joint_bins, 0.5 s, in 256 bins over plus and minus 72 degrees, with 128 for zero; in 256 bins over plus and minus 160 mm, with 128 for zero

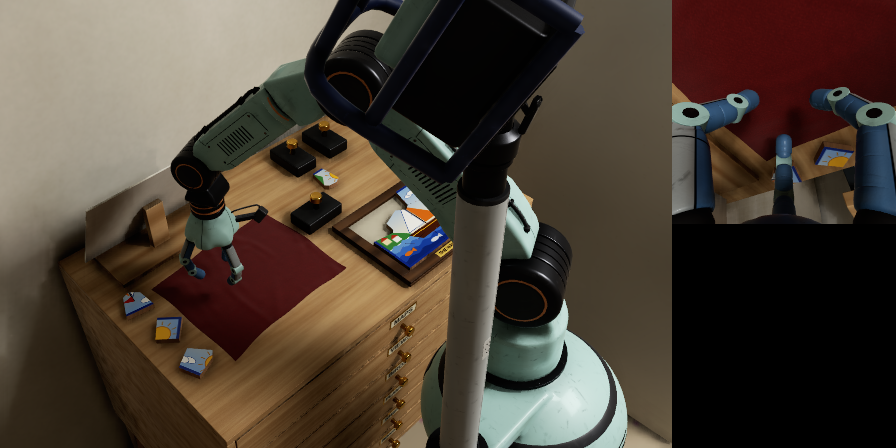R joints -23 36 95 -3 46 -95, 484 211 55, -1 -1 -100, -51 86 0, 54, tips 0 -35 146, 31 18 146, -30 17 147. Torso joints 314. Base. Camera -316 697 1027, 52 -51 -69, -70 -71 0

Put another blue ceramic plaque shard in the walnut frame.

116 152 82 128 151 155 96 128 128 128 128 128 128 128 128 128 128 128 128 128
